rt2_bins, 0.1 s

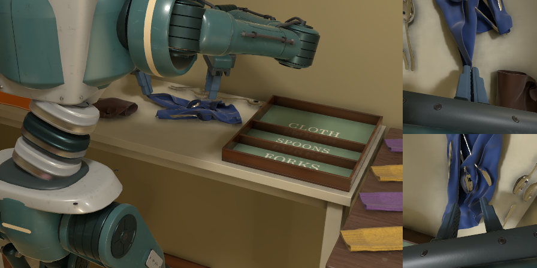R 500 -122 70, 1 17 -99, 82 56 10, 35. L 492 64 45, 7 -25 -97, -94 32 -15, 2. Base. Camera -886 -650 719, 82 33 -46, 38 -93 1

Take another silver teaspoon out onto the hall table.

0 129 130 127 129 127 132 182 128 128 128 124 129 130 249 128 128 128
